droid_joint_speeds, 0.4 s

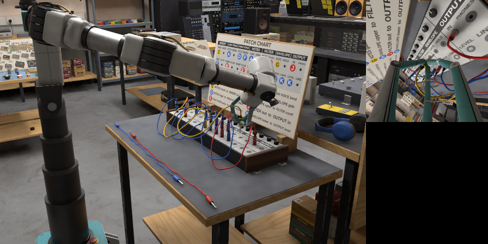R joints 75 49 -95 48 -46 68 -31, 681 -293 133, 13 60 -79, -95 -16 -28, 8, tips 0 -11 199, 5 4 198, -10 9 199. Torso joints 453. Base. Camera -19 -1448 607, 34 88 -34, 93 -37 -2

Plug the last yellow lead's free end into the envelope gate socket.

[-0.03, -0.02, 0.00, -0.04, 0.01, 0.00, -0.03, 1.00, 0.000, 0.000, 0.000, 0.000, 0.000, 0.000, 0.000, 0.000, 0.000, 0.000, 0.000, 0.000, 0.000]
